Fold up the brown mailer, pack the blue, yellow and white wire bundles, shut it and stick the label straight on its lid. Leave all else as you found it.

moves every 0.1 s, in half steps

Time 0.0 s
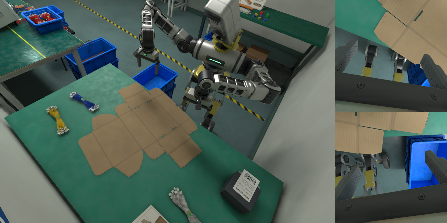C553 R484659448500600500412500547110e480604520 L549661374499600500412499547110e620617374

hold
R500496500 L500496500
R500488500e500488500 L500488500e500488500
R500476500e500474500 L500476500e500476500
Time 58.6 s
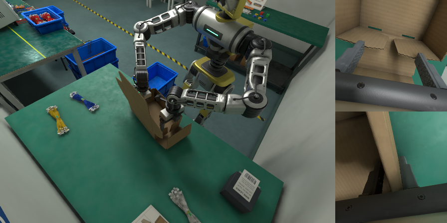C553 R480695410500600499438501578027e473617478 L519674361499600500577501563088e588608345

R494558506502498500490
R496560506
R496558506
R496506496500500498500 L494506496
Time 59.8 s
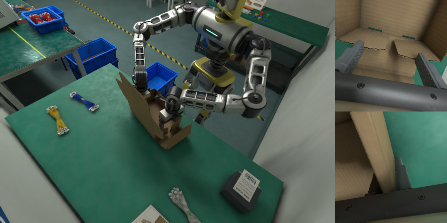C553 R479695410500600500438500578014e473617478 L519674361500600500578500563090e588607345

hold
R504508494498500500495
L500504500500500500496
R502508500500498500494 L500506498
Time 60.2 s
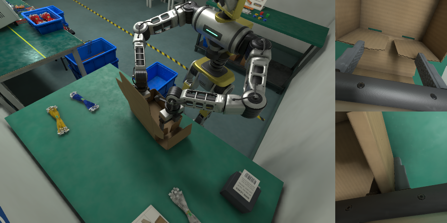C553 R478695410500600500438500578011e473617478 L519674361500600500578500563086e588607345

R500508508500498500494 L498508498500500500497
R500508508500498500495 L498512498
R500508508 L498514498
R499508510 L498516498
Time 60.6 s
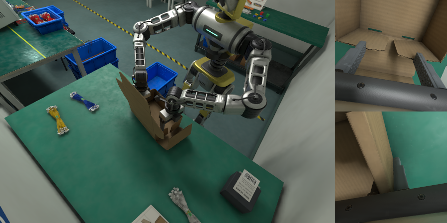C553 R478695410500600500437500578009e473617478 L519674361500600500578500563083e588608345

hold
hold
R500516508
R502524508500500500507
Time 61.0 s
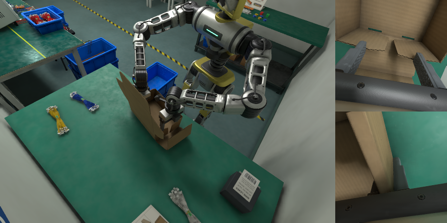C553 R479695410500600500437500578009e473617478 L519674361500600500578500563083e588608345

R502532506
R502540506
R502542506
R502546506
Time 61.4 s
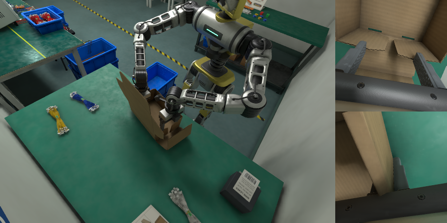C553 R479696410500600500437500578010e473618478 L519674361500600500578500563083e587608345

R502548506
hold
R502548506
hold
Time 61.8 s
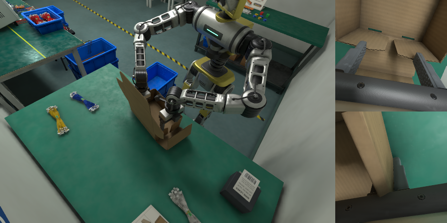C553 R479696410500600500437500578009e473618478 L519674361500600500578500563082e587608345

hold
R502530506500500502510
R502512506500500502508
R502500506
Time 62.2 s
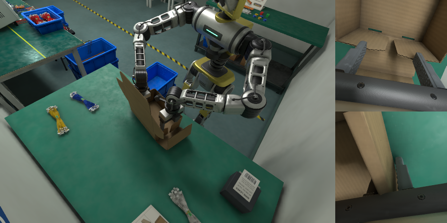C553 R479695411500600500437500578018e473618478 L519675361500600500578500563081e588608345

R502494506e496490504 L500516498500500500487
R500496506e496488504 L500518500
L500520502
R498500498 L504520502
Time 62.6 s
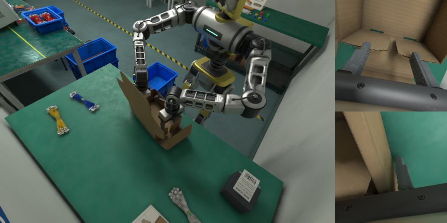C553 R479694411499600500437500578018e472616479 L518675361499600499578501563069e588608345

L506520502
hold
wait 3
R498500502
hold
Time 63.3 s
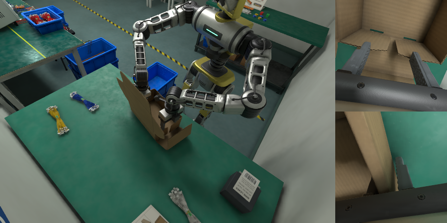C553 R479694411499600500437500578018e472616479 L518675361499600499578502563069e588608345

hold
hold
L504522502502500498490
L502524502
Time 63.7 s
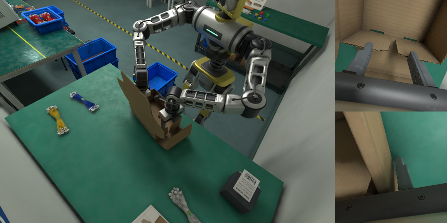C553 R479694412499600500437500578018e472616480 L518675361498600499578502563059e588608345

L502526500
hold
L504524500
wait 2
L500528498502500496488
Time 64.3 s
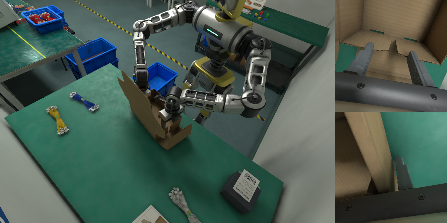C553 R479694412499600500437500578018e472616480 L518675361498600499578502563059e587608345

L496530498
L500528500
hold
hold
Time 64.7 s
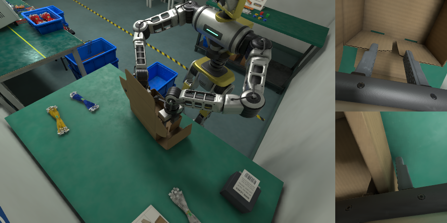C553 R479694412499600500437500578018e472616480 L517676361498600499577502563045e587608346

L496530496504502496492
L492532494
L496532496
hold
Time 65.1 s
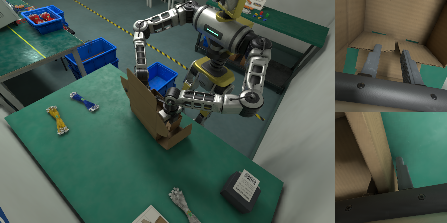C553 R479694412499600499437500578018e472616480 L516676361498600499578502563034e586608346

hold
R496506498502500498483 L502516494
R496510498 L504502494502500496500
R496508498500498500500 L504492494
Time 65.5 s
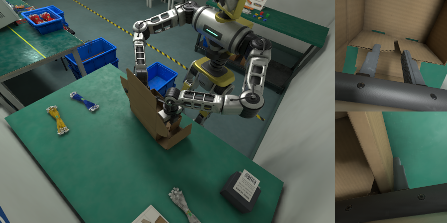C553 R479694411500600500437500578009e473616479 L517675360500600500577500563037e586608346

L506486502502500498540
L508488508500500500540
R496506502 L512498509500500500532
L510504507
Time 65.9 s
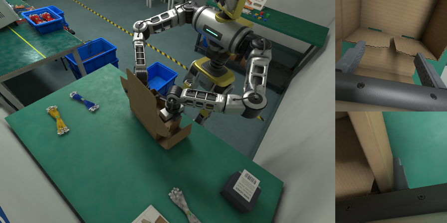C553 R479694411500600500437500577009e473616479 L519674361500600500578500563085e588607345

L508508506
L504514504
L500518502
R496510502 L496518500
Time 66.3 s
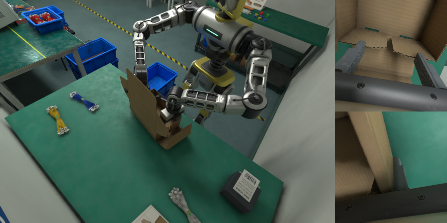C553 R479694411500600500437500577009e473616479 L520675362500600501578499563086e589608345

R496514502 L496522498
R496522502 L494522496
R496528502500500500508 L492520494
R496536502
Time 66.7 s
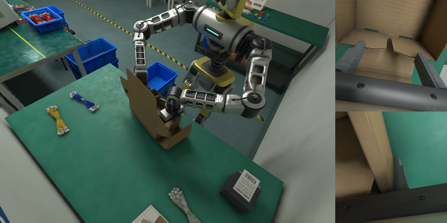C553 R479695411500600500437500578010e473617479 L520675362502600501578498563086e587608346

R496542502
R498540502
R498542504 L498520496
R496544504
R498546504
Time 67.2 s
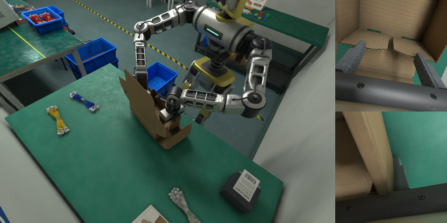C553 R479696411499600499437500578010e473618479 L519675362499600500578501563085e588609345

R498548504
R498550504
hold
hold
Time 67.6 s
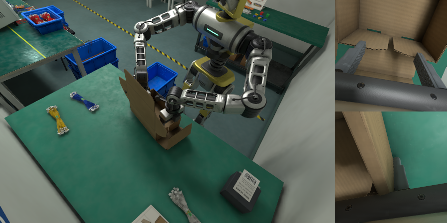C553 R479696411499600499437500578010e473618479 L519675362499600500578501563085e588609345

R498550504
hold
hold
R496532504 L508482502496482508491
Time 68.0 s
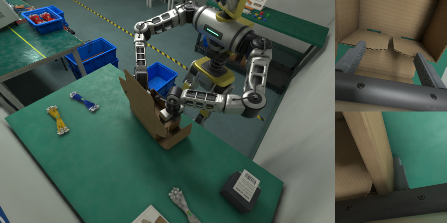C553 R479696411499600499437500578010e473618479 L519675362499600499576501564083e588609345

R496516504 L518446505491466516500
R496512504 L522430493495456516500e547464482
L529440479503448510500
L534456466512444505500
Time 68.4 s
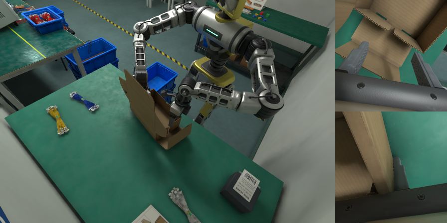C553 R479696411500600500437500578010e473618479 L526661359490599496548508587076e598603342

L538468456518440501500
L539476452522438499500
L535482452522440499500
L531494452520440497500
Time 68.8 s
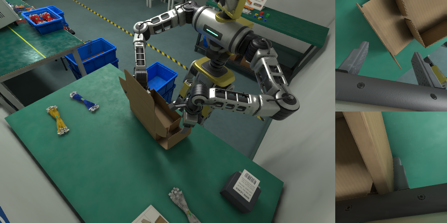C553 R479696411500600500437500578010e473618479 L534656349489599507503493600076e610601341

L526508453520438497500
L524520453520438497500
L520528455518438497500e522500501
L518530455518438495500e518500501
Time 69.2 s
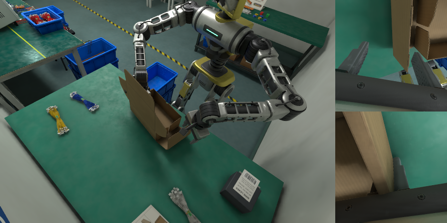C553 R479696411500600500437500578010e473618479 L539660339486598516456479588076e617602341

L516528457518444497500e518508503
L509518474512466499500
hold
hold
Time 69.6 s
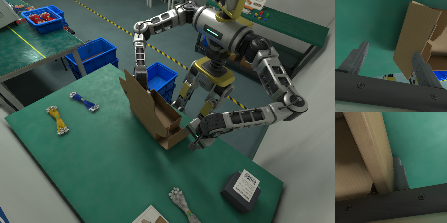C553 R479696411500600500437500578010e473618479 L541663335483596520439474574076e620603341

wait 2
L498502500
L498502502
hold
L498502500
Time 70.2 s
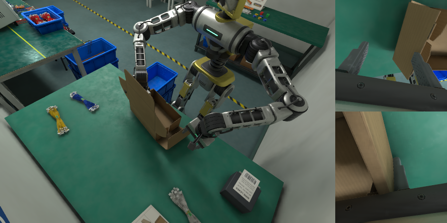C553 R479696411500600500437500578010e473618479 L541663335483597520439474575076e620603341

hold
hold
L489542509506500504500
L481576521512500509500
L477558525514500509500
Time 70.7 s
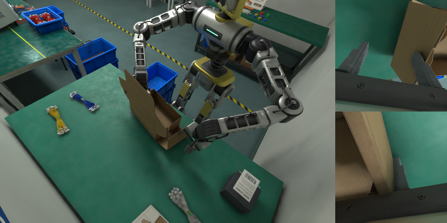C553 R479696411500600500437500578010e473618479 L539673338479594526440467573075e619607342

L477520527513500511500
L474508529513500513500
L472512533515498513500
L470520534513500511500
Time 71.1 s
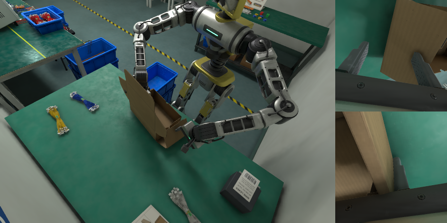C553 R479696411500600500437500578010e473618479 L533675345471589535443454568075e617611342

L470528534510500509500
L472528531506500504500
L477522525
L481510521
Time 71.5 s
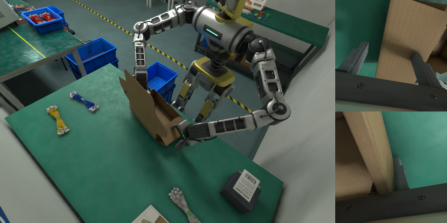C553 R479696411500600500437500578010e473618479 L528680351468587539445450567075e614615343

L483500519
L481496521498500498500
L479494523496500496500e482490497
L477488527492500494500
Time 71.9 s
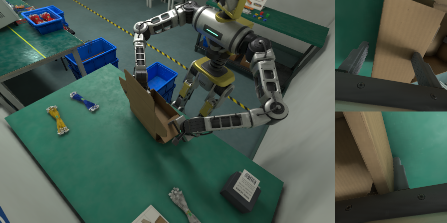C553 R479696411500600500437500578010e473618479 L524678356469588537444452568075e611614343

L472484531488500491500
L470482532483500487500
L468486536479500481500
L468496536477500479500
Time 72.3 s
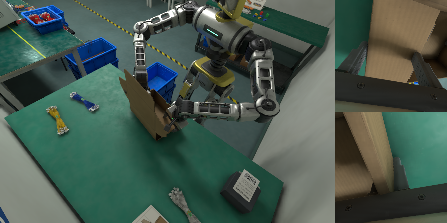C553 R479696411500600500437500578010e473618479 L518675363480595524440468573076e601611343

L472502531475500481500
L479508523475500481500
L485512515479500481500
L492510508487500487500
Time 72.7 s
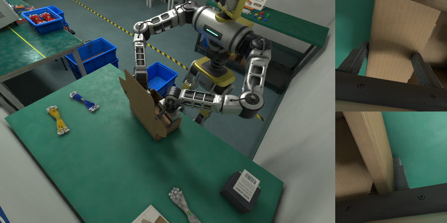C553 R479696411500600500437500578010e473618479 L514677368494600507437491577076e587609346

hold
hold
hold
L500516496494500496496
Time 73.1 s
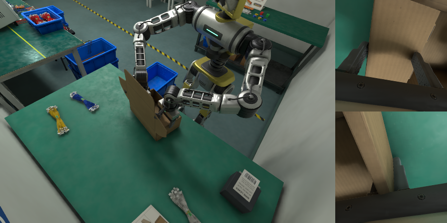C553 R479696411500600500437500578010e473618479 L514677368495600506437493577075e585609346

L504530492487500489484
L504536492
L502540496498500498485e498510504
L509538490
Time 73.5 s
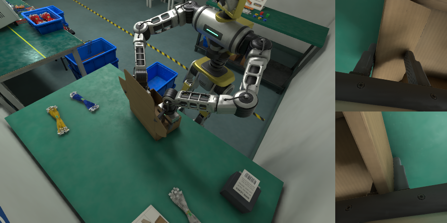C553 R479696411500600500437500578010e473617479 L516683365500600499436501577048e583610348

L506536494502502502482
L509532488502500500500
L506530494502500500483
L511530489
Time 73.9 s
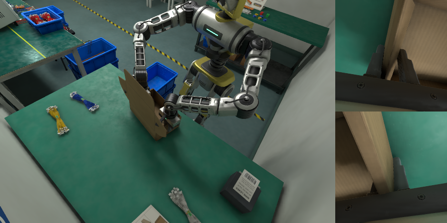C553 R479696411500600500437500577010e473617479 L518688363500600499437500577021e584612348

L509530490502500500490
L506532492500500500490
L506530494500500498482
L502528498
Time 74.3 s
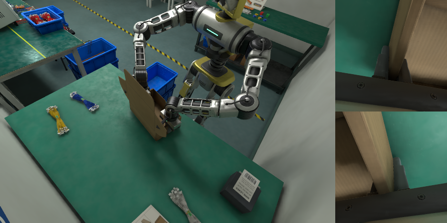C553 R479696411500600500437500577010e473618479 L519690362499600499437500578009e586614347

L502530502
hold
L502530502
hold
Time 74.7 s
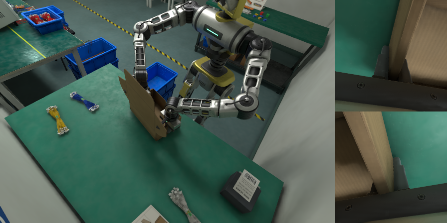C553 R479696411500600500437500577010e473618479 L519691362499600499437500578009e585614348

hold
hold
L502538502
L502550502500500498508
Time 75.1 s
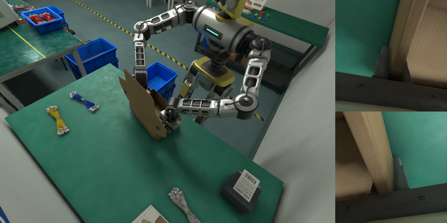C553 R479696411500600500437500577010e473618479 L519692362499600499437500578009e585615348

L502552502
L502546502
L502540500
L502542500
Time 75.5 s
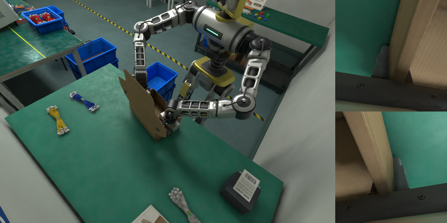C553 R479696411500600500437500577010e473618479 L519696362500600499437500577011e585616349

L502544500500500500500
L502546500
L502548500
L502550500
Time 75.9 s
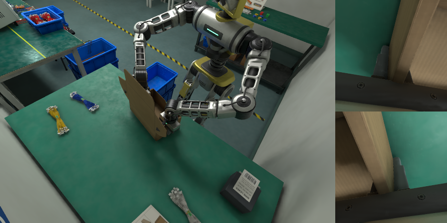C553 R479696411500600500437500577010e473618479 L519696362500600499437500577011e585617349

hold
hold
hold
hold
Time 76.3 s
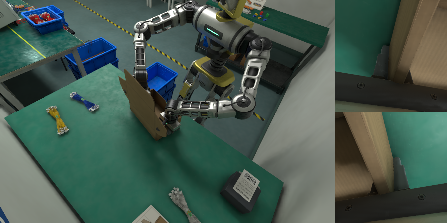C553 R479696411500600500437500577010e473618479 L519696362499600499437500577010e585617349

hold
hold
hold
hold
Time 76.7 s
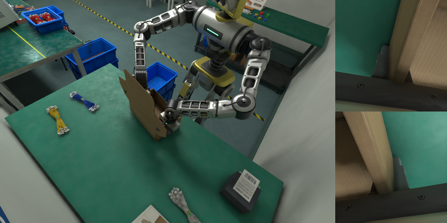C553 R479696411500600500437500577010e473618479 L519696362499600499437500577010e585617349

L500530502
R498508500500500502526 L500508502502500498525e498494498
R498474502 L500472506
R500434504e485462511 L500432506
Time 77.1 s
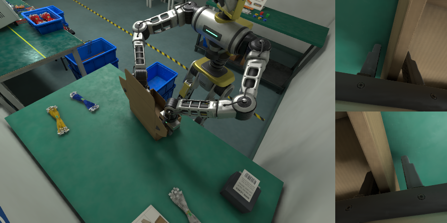C553 R478692412500600500437500578036e472617480 L518691363500600500437500577035e585615348

R508406506e483450511 L506406506
R512406509e485452513 L510404507
R510410509 L510408509
R509410511 L510408509
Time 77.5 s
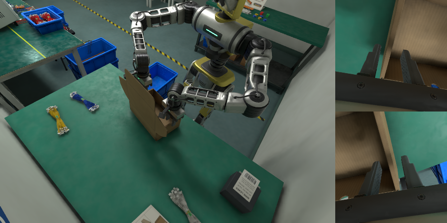C553 R480670413499600499437500577036e469606484 L520670364500600500437500577035e588605344

R511410519 L508410506
R511410527 L504412502
R512412533 L500412500
R512414533e493454524 L498412500e498458498
